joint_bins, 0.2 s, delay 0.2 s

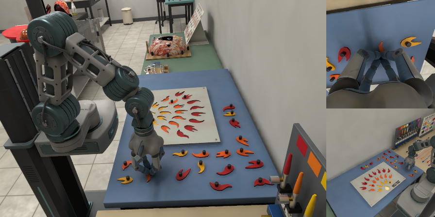R joints 88 -76 10 131 0 39 -140, 346 -225 24, -1 0 -100, -61 79 0, 6, tips 0 -12 157, 14 0 157, 0 13 158, -12 0 157. Torso joints 582. Base. Camera 459 -831 642, -7 84 -53, 100 2 -9

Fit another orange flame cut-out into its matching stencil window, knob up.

125 127 117 127 128 140 143 0 128 128 128 128 128 128 128 128 127 128 128 128 128 128 128 128
